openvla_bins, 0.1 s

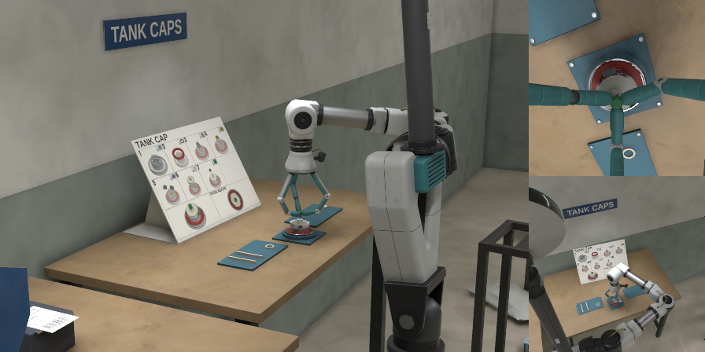R 97 126 2252, 0 96 27, 22 26 -94, 10, tips 0 -12 166, 10 6 167, -9 5 167. Base. Camera 731, 0 -97 -25

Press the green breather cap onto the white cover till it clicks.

128 129 128 133 129 125 0 128 128 128 128 128 128 128 128 128 128 128 128
